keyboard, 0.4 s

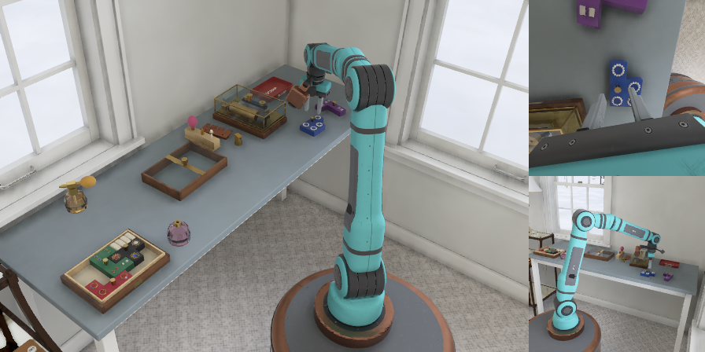R 207 1119 1873, 0 100 0, 89 0 -45, 40. Base. Camera 1956, 1 61 79, 100 -2 0

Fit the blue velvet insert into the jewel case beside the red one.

> f9 s1
